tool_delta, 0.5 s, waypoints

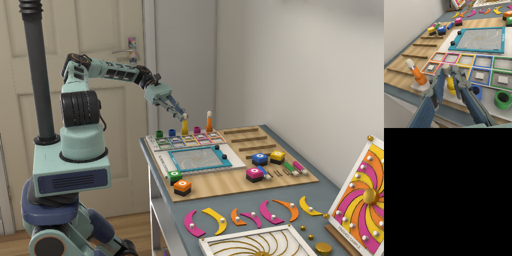R -43 650 1774, 65 42 -64, -70 -1 -71, 17. Base. Camera 747, 0 37 93, 100 0 0

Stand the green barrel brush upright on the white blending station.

R500500500500500500515
